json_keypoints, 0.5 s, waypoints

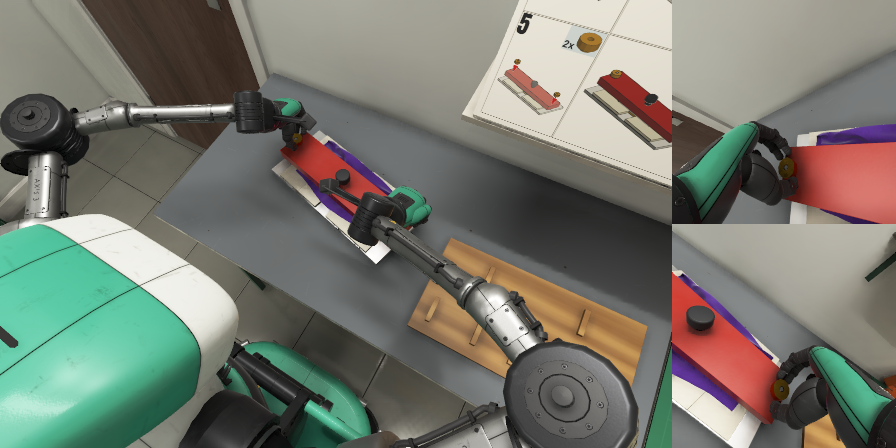R 533 -109 68, -1 -1 -100, 99 -13 -1, 32, tips 15 23 124, 24 70 125, 7 71 125, -10 41 65, -22 39 58. L 616 196 71, 0 -1 -100, -96 -28 0, 33, tips 15 -23 124, 24 -71 125, 6 -71 125, -10 -40 66, -22 -39 59. Base. Camera 205 -245 783, 33 31 -89, 52 -85 -10
{"right": {"points": [534.2, -107.7, 188.2, 507.0, -105.3, 68.4, 558.7, -112.1, 67.9], "thumb": [14.6, 23.1, 124.4], "index": [24.2, 69.9, 124.9], "middle": [6.6, 70.6, 125.2], "ring": [-10.4, 40.7, 64.7], "little": [-21.9, 39.2, 58.5]}, "left": {"points": [615.6, 196.9, 190.6, 590.9, 188.4, 70.6, 641.4, 203.1, 70.7], "thumb": [14.8, -23.1, 124.4], "index": [24.2, -70.5, 125.3], "middle": [5.9, -70.7, 125.3], "ring": [-9.9, -40.0, 65.7], "little": [-21.5, -39.4, 59.4]}, "base": [0.0, 0.0, 0.000]}

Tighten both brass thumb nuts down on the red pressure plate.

{"right": {"points": [535.2, -108.7, 188.2, 515.4, -127.5, 68.4, 554.1, -91.7, 68.0], "thumb": [14.7, 23.1, 124.4], "index": [24.2, 70.0, 124.9], "ring": [-10.4, 40.6, 65.6], "little": [-21.5, 39.1, 58.7]}, "left": {"points": [618.0, 197.0, 189.6, 606.9, 172.4, 69.7, 627.0, 221.2, 69.5], "thumb": [14.9, -22.7, 123.6], "index": [24.2, -70.5, 125.4], "ring": [-10.0, -40.0, 65.8], "little": [-20.7, -39.4, 59.0]}, "base": [0.1, 0.0, 0.000]}
